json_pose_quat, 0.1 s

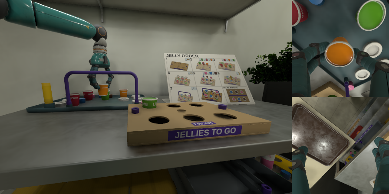R 418 -207 241, 0 0 -100, 0 100 0, 126, tips 0 -75 146, 12 74 147, -12 74 147. L 397 572 93, 1 0 -100, 99 17 1, 41, tips 0 29 145, 12 -28 146, -12 -30 146. Base. Head 43 9. Camera 164 64 121, 72 67 -16, 68 -73 0
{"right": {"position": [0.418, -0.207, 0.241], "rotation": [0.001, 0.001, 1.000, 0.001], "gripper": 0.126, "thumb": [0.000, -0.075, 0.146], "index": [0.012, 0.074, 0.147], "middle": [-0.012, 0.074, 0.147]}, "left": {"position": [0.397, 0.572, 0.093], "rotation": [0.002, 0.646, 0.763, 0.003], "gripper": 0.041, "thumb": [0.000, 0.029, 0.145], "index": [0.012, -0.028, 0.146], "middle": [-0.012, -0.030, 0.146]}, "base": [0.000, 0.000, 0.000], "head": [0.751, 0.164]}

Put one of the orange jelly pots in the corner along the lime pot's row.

{"left": {"position": [0.421, 0.547, 0.132], "rotation": [0.001, 0.646, 0.763, 0.002], "gripper": 0.026, "thumb": [0.000, 0.017, 0.142], "index": [0.012, -0.019, 0.144], "middle": [-0.012, -0.019, 0.144]}}
